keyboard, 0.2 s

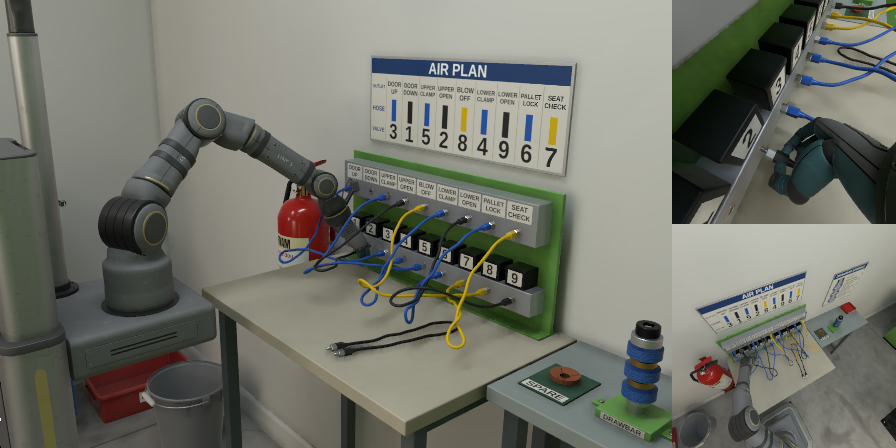R 61 519 1529, 17 73 67, 51 52 -69, 1, tips 14 29 90, 16 48 91, 5 38 53. Base. Camera 1426, 0 28 96, 100 0 0

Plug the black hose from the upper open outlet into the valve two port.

> d1 r2 x1
